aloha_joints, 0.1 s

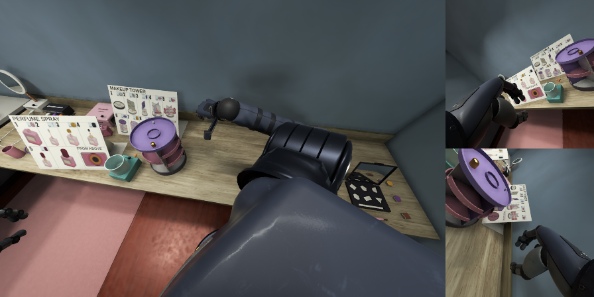R joints -15 53 9 132 20 -70 18, 452 -408 277, 22 -38 -90, 98 11 19, 36, tips 15 21 124, 24 72 126, 7 72 126, -10 40 66, -21 39 60. L joints 14 39 -5 130 49 -66 4, 510 200 360, 37 -21 -90, -78 46 -43, 22, tips 15 -29 124, 24 -65 125, 6 -65 125, -10 -41 66, -21 -39 60. Torso joints 832. Base. Head -52 55. Camera 95 -57 753, 36 -45 -82, -79 -62 0
[0.241, 0.688, -0.080, 2.260, 0.858, -1.160, 0.075, 0.23, 0.015, -0.029, 0.124, 0.024, -0.065, 0.125, 0.006, -0.065, 0.125, -0.010, -0.041, 0.066, -0.021, -0.039, 0.060, -0.263, 0.933, 0.165, 2.308, 0.347, -1.213, 0.313, 0.37, 0.015, 0.021, 0.124, 0.024, 0.072, 0.126, 0.007, 0.072, 0.126, -0.010, 0.040, 0.066, -0.021, 0.039, 0.060, 0.832, 0.000, 0.000, 0.000, -0.908, 0.956]

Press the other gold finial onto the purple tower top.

[0.243, 0.689, -0.080, 2.261, 0.857, -1.161, 0.076, 0.23, 0.015, -0.028, 0.124, 0.024, -0.065, 0.125, 0.006, -0.065, 0.125, -0.010, -0.041, 0.066, -0.021, -0.039, 0.059, -0.380, 0.852, 0.277, 2.311, 0.209, -1.231, 0.386, 0.38, 0.015, 0.021, 0.124, 0.024, 0.073, 0.125, 0.007, 0.072, 0.126, -0.010, 0.041, 0.065, -0.021, 0.039, 0.060, 0.832, 0.000, 0.000, 0.000, -0.907, 0.956]
